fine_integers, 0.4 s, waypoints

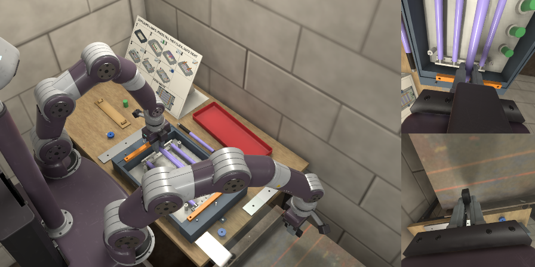R 480 -448 123, -2 1 -100, -100 -1 2, 14. L 393 116 95, 0 2 -100, -100 -1 0, 15. Base. Camera -128 -682 1241, 45 48 -75, 73 -68 -1
47976,-44759,12268,22321,-22027,-271,1369,39289,11646,9509,-22225,22009,203,1474,0,0,0

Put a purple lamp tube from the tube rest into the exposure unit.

47969,-44683,12501,22228,-21913,-418,742,39164,6549,6309,-22173,22348,3,975,49,-31,-7
